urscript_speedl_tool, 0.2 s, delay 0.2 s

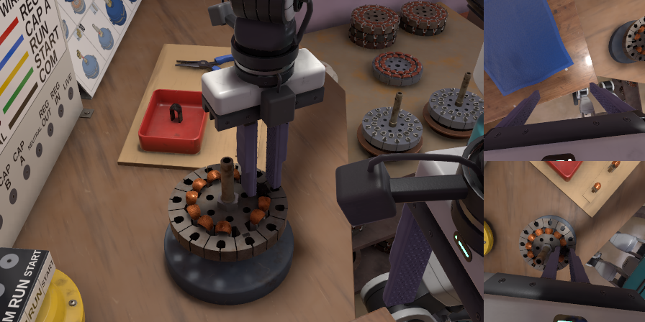R 24 502 504, 0 100 0, 91 0 41, 23. L 143 393 196, 0 100 0, -19 0 98, 128. Camera 1401, 0 68 73, 100 0 0

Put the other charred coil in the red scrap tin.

speedl(in_tool([-0.001, 0.000, 0.004, 0.00, 0.00, 0.00]), a=5) # right
rq_move(255) # right
speedl(in_tool([0.000, 0.000, 0.000, 0.00, 0.00, 0.00]), a=5) # left
rq_move(0) # left
